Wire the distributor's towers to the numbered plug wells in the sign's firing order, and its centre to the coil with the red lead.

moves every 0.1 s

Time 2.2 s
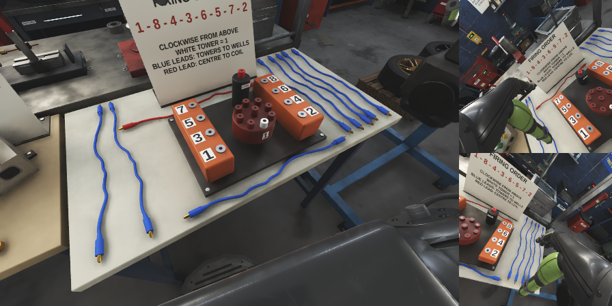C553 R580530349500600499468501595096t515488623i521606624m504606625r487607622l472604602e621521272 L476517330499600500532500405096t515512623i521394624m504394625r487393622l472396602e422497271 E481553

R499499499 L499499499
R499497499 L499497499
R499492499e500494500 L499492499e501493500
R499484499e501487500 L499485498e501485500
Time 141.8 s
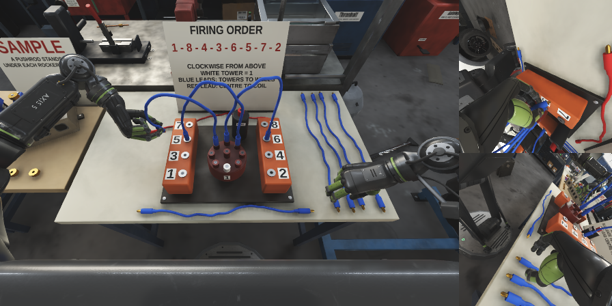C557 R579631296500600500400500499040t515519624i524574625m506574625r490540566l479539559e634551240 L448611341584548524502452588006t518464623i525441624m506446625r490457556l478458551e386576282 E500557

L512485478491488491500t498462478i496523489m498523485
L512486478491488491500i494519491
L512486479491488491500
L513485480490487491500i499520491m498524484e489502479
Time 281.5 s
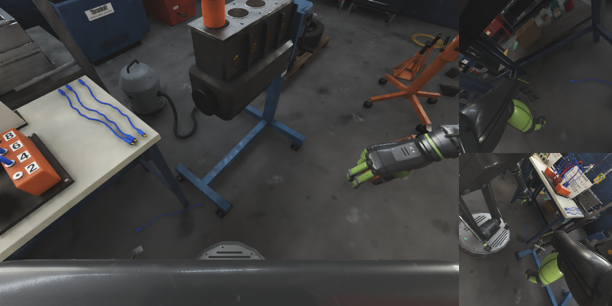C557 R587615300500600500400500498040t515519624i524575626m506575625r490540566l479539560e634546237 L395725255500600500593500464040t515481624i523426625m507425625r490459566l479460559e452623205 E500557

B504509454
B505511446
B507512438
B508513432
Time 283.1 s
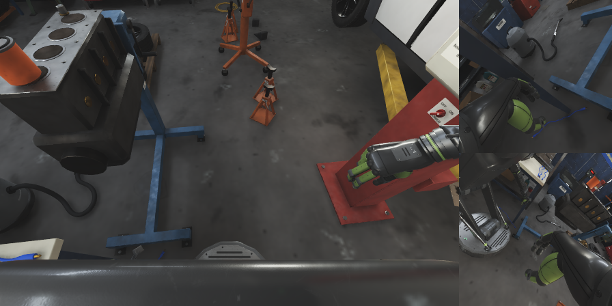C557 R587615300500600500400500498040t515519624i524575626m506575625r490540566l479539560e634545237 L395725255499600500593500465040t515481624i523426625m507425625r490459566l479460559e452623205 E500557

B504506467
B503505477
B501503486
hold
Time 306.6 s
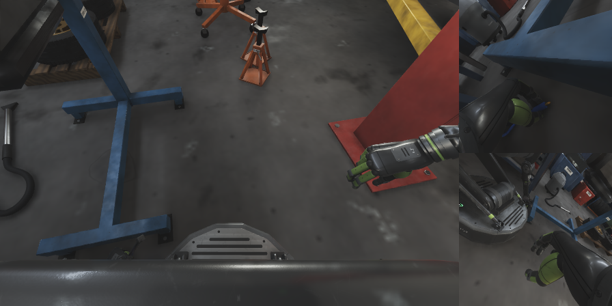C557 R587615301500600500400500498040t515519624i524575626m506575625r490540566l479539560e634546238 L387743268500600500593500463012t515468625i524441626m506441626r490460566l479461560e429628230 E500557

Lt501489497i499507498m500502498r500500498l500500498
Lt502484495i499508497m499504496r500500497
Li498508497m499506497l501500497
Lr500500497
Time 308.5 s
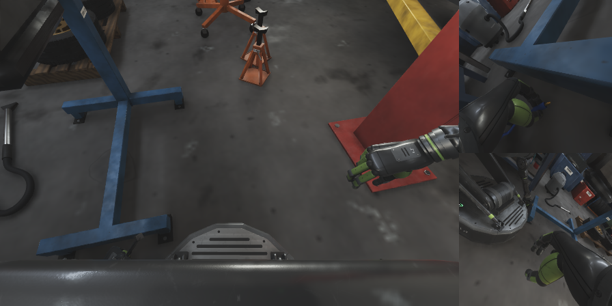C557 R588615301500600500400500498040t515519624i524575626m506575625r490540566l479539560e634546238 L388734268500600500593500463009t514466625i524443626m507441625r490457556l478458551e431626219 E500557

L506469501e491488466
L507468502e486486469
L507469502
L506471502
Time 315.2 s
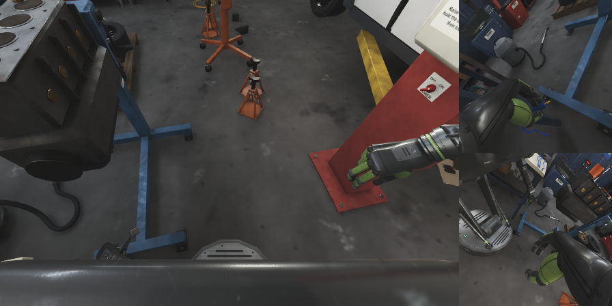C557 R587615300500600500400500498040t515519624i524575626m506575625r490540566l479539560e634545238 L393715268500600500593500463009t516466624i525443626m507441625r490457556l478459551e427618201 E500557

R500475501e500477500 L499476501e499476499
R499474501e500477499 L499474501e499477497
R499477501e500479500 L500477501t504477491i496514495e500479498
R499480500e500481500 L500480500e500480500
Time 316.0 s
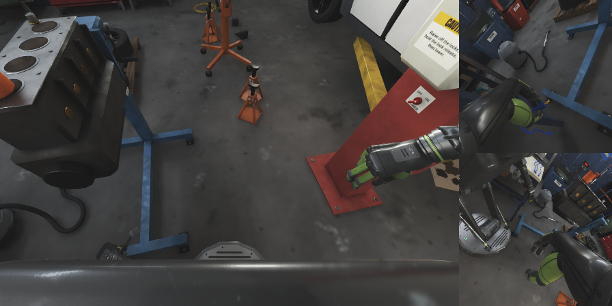C557 R587616300500600500400500498040t515519624i524575626m506575625r490540566l479539560e634546237 L392716268500600500593500463009t516466624i524442626m507442625r490457556l478459551e427619201 E500557

R500498500
hold
hold
L499500500
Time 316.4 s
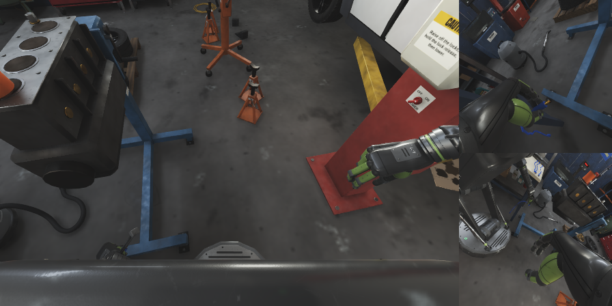C557 R588615301500600500400500498040t515519624i524575626m506575625r490540566l479539560e634546238 L392715269500600500593500463009t516466624i524442626m507442625r490457556l478459551e427619201 E500557

B500499504
B499496513
L500499500 B497493525
B495490536
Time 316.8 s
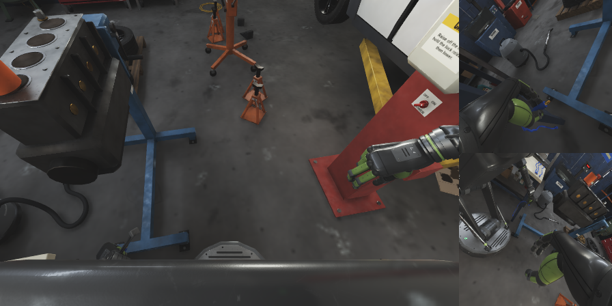C557 R588615300500600500400500498040t515519624i524575626m506575625r490540566l479539560e635546237 L393715268500600500593500463009t516466624i524442626m507442625r490457556l478459551e427619201 E500557

B495487547
B494484556
Lt503477491 B494481563
B493479570
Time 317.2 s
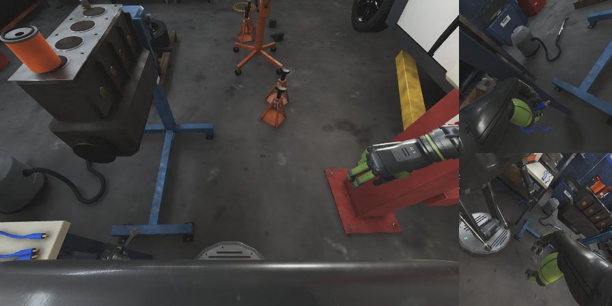C557 R588615301500600500400500498040t515519624i524575626m506575625r490540566l479539560e635546238 L393715269500600500593500463009t516466624i524442626m507442625r490457556l478459551e427619201 E500557

B493479574
B492478577
B492478577
B493478575
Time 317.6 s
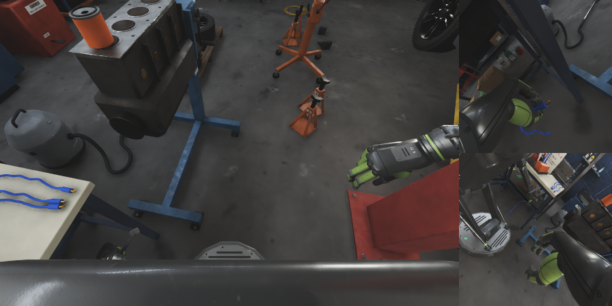C557 R588615301500600500400500498040t515519624i524575626m506575625r490540566l479539560e634546238 L392715268500600500593500463009t516466624i524442626m507442625r490457556l478459551e427619201 E500557

B493479573
B493481568
B494483562
B495484554
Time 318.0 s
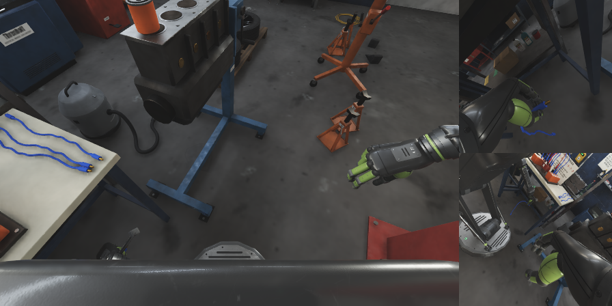C557 R587615301500600500400500498040t515519624i524575626m506575625r490540566l479539560e634546238 L392715269500600500593500463009t516466624i524442626m507442625r490457556l478459551e426619201 E500557

B495487544
B496490534
B498494522
Lt502477492 B499497510
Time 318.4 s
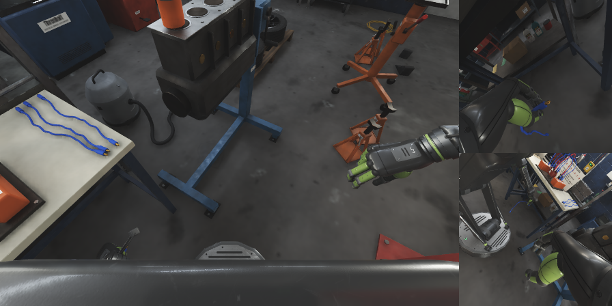C557 R587615301500600500400500498040t515519624i524575626m506575625r490540566l479539560e634546238 L392715269500600500593500463009t516466624i524442626m507442625r490457556l478459551e426619201 E500557

B499501505
R498499501 B499505510
B499510520
B498515530
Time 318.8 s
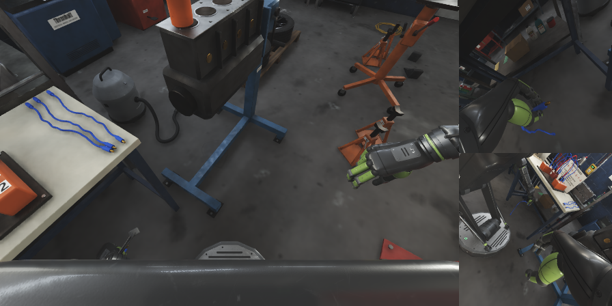C557 R587615301500600500400500498040t515519624i524575626m506575625r490540566l479539560e633546238 L392715268500600500593500463009t515466625i523443626m507442625r490457556l478459551e426619201 E500557

B497519539
B496522547
B495525553
B494529561
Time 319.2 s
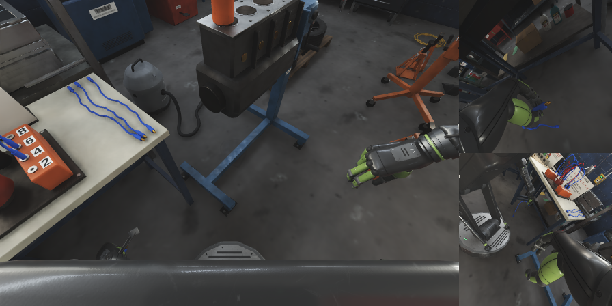C557 R587615300500600500400500498040t515519624i524575626m506575625r490540566l479539560e634546237 L392715268500600500593500463009t514466625i523443626m507442625r490457556l478459551e426619201 E500557

B493532567
B493534572
B492536575
B492537577
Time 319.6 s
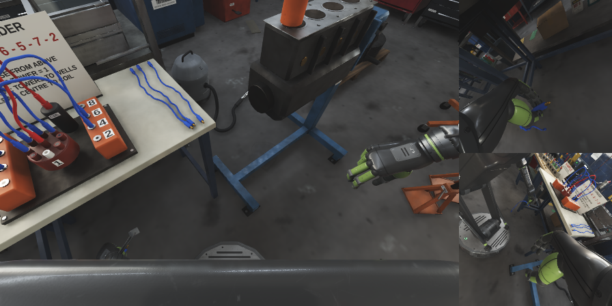C557 R587615300500600500400500498040t515519624i524575626m506575625r490540566l479539560e634546237 L392715268500600500593500463009t514466625i523443626m507442625r490457556l478459551e426618201 E500557

B492538580
B492538581
B492537579
B492537577
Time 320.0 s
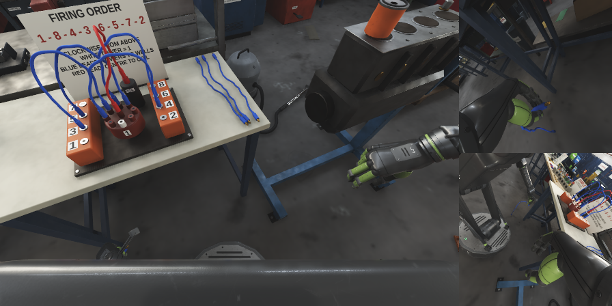C557 R588615300500600500400500498040t515519624i524575626m506575625r490540566l479539560e634546237 L392715268500600500593500463009t514466625i523443626m507442625r490457556l478459551e427618201 E500557

B492536574
B493534571
B493531566
Lt504476491i498512495 B494528560
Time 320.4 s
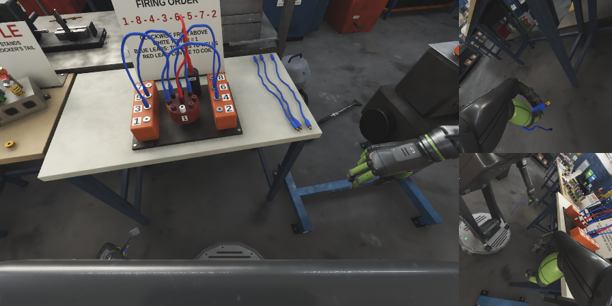C557 R588615300500600500400500498040t515519624i524575626m506575625r490540566l479539560e635546237 L393715268500600500593500463009t514467625i523443626m507442625r490457556l478459551e427618201 E500557

B495524552
B496521545
B497517536
B498513527
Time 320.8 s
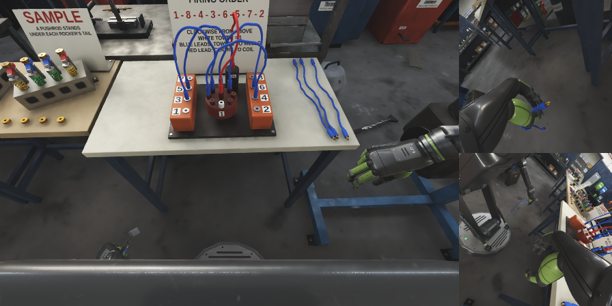C557 R588615301500600500400500498040t515519624i524575626m506575625r490540566l479539560e635546238 L393715268500600500593500463009t514466625i524443626m507442625r490457556l478459551e427618201 E500557

B499509518
B500504508
hold
hold
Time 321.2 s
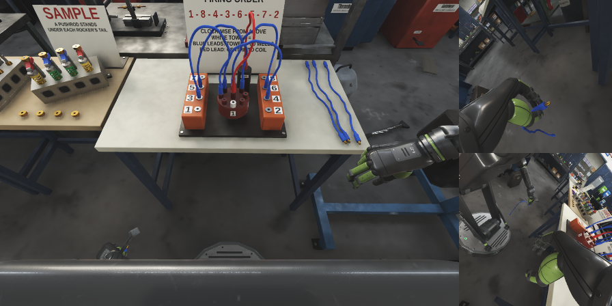C557 R588615301500600500400500498040t515519624i524575626m506575625r490540566l479539560e635546237 L393715268500600500593500463009t515466625i524443626m507442625r490457556l478459551e427618201 E500557

hold
hold
hold
hold
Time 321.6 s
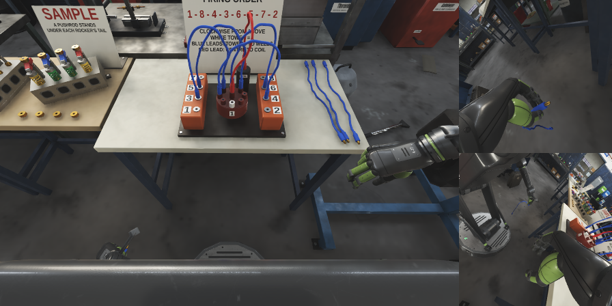C557 R587615301500600500400500498040t515519624i524575626m506575625r490540566l479539560e634546237 L392715268500600500593500463009t514466625i524443626m507442625r490457556l478459551e427619201 E500557

hold
hold
hold
hold
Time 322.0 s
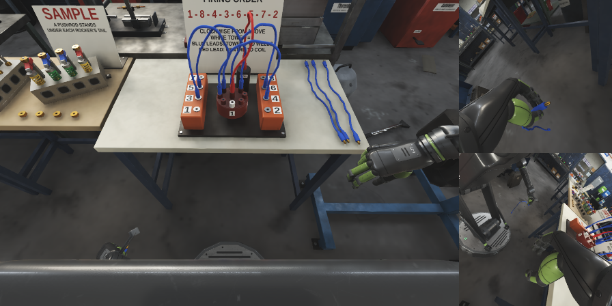C557 R587615301500600500400500498040t515519624i524575626m506575625r490540566l479539560e634546237 L392715268500600500593500463009t514467625i524443626m507442625r490457556l478459551e427619201 E500557

Lt505476491
hold
hold
hold
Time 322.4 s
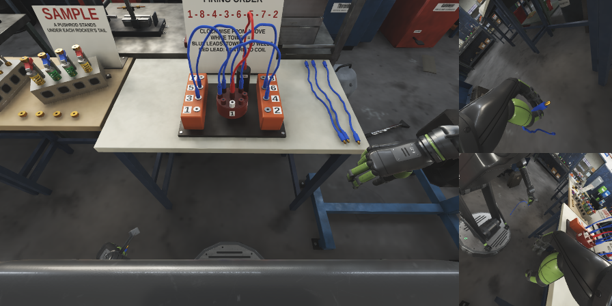C557 R587615301500600500400500498040t515519624i524575626m506575625r490540566l479539560e634546237 L392715268500600500593500463009t515467625i524443626m507442625r490457556l478459551e427619201 E500557

hold
hold
hold
hold
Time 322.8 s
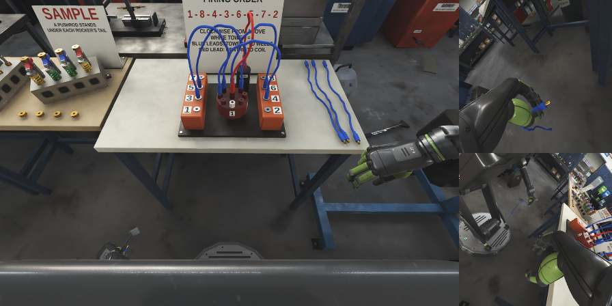C557 R587615301500600500400500498040t515519624i524575626m506575625r490540566l479539560e634546237 L392715268500600500593500463009t515467625i524443626m507442625r490457556l478459551e427619201 E500557

hold
hold
hold
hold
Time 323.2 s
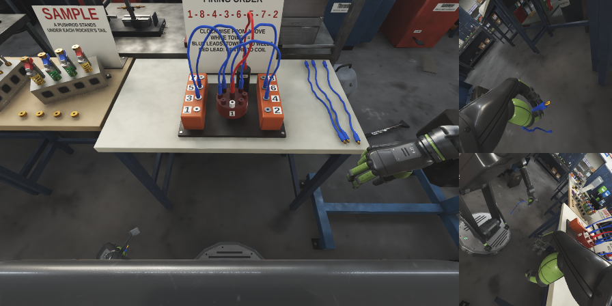C557 R587615301500600500400500498040t515519624i524575626m506575625r490540566l479539560e634546237 L392715268500600500593500463009t515467625i524443626m507442625r490457556l478459551e427619201 E500557

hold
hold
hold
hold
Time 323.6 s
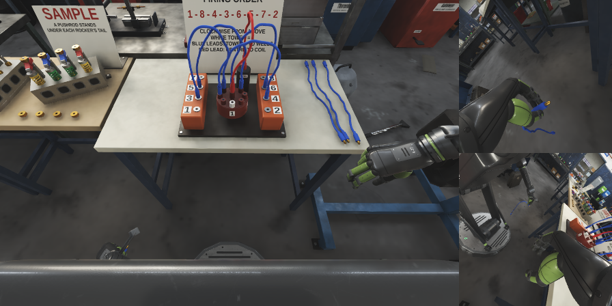C557 R587615301500600500400500498040t515519624i524575626m506575625r490540566l479539560e634546237 L392715268500600500593500463009t515467625i524443626m507442625r490457556l478459551e427619201 E500557

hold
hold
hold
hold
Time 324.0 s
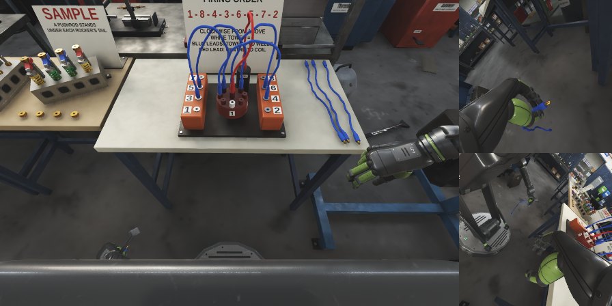C557 R587615301500600500400500498040t515519624i524575626m506575625r490540566l479539560e634546237 L392715268500600500593500463009t515467625i524443626m507442625r490457556l478459551e427619201 E500557

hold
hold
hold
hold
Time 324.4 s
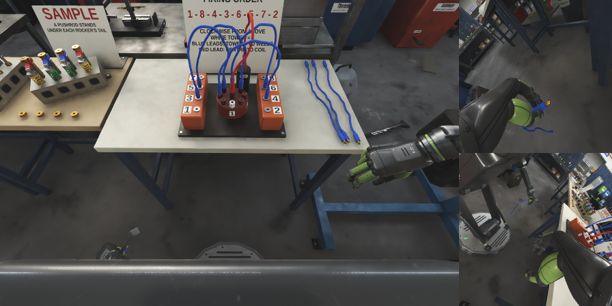C557 R587615301500600500400500498040t515519624i524575626m506575625r490540566l479539560e634546237 L392715268500600500593500463009t515467625i524443626m507442625r490457556l478459551e427619201 E500557

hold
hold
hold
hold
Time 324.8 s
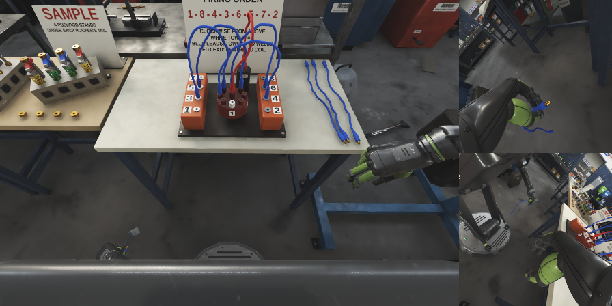C557 R587615301500600500400500498040t515519624i524575626m506575625r490540566l479539560e634546237 L392715268500600500593500463009t515467625i524443626m507442625r490457556l478459551e427619201 E500557

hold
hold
L502486504501499501500
L505472509503497502500
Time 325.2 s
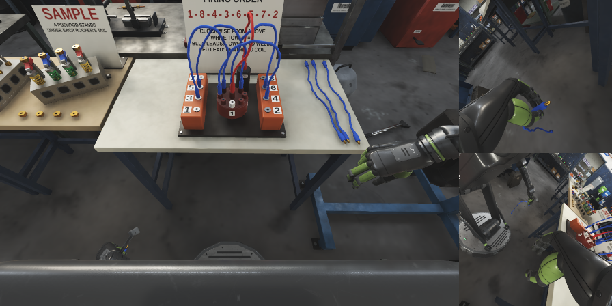C557 R588615301500600500400500498040t515519624i524575626m506575625r490540566l479539560e634546237 L393713269499600501593501463009t515467625i524443626m507442625r490457556l478459551e427618200 E500557

L509464516505496503500e501495491
L512461523506495503500e497497496
L513460528506495503500e501501501
L514460530506495502500e498503505
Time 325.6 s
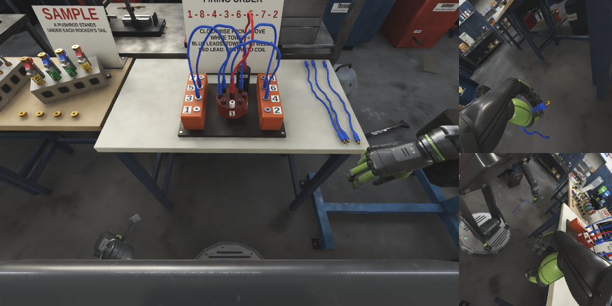C557 R587615301500600500400500498040t515519624i524575626m506575625r490540566l479539560e634546238 L397696279494599509595508470009t515467625i524443626m507442625r490457556l478459551e428617198 E500557

L515461530507495501500e498504509
L514462530507495501500e504507511
L514461531506495500500e503509515
L514461531506496499500e495508519
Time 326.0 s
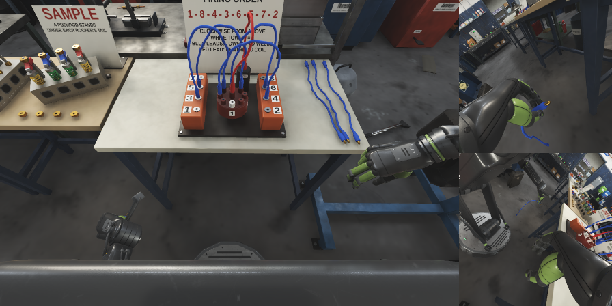C557 R587615301500600500400500498040t515519624i524575626m506575625r490540566l479539560e634546237 L404679292492598519597512479009t515467625i524443626m507442625r490457556l478459551e428620203 E500557

L512461530506496498500e496508521
L511461530506497497500e503510523
L511460530506497496500e507511526
L511460529506497496500e504510529
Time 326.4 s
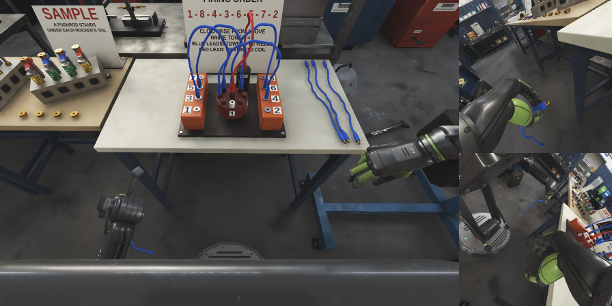C557 R587615300500600500400500498040t515519624i524575626m506575625r490540566l479539560e634546237 L410662306495596527598510485009t515467625i524443626m507442625r490457556l478459551e428624212 E500557

L510459529506498495500e498509532
L509458529506498494500e496508536
L507458528506498494500e495505538
L507458528506499493500e498504540
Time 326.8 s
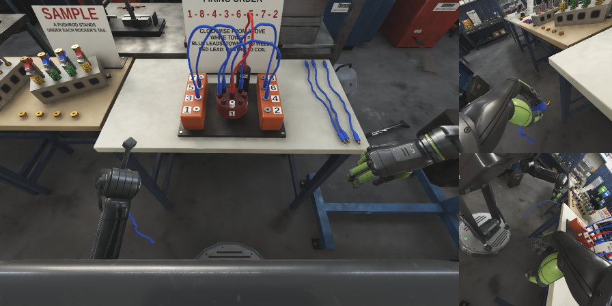C557 R587615300500600500400500498040t515519624i524575626m506575625r490540566l479539560e634546237 L414643318501593536599503490009t515467625i524443626m507442625r490457556l478459551e427627228 E500557

L506458528506500492500e502503542
L505457527507500492500e505501544
L504457527507500492500e504498544
L503458527507500491500e504495545
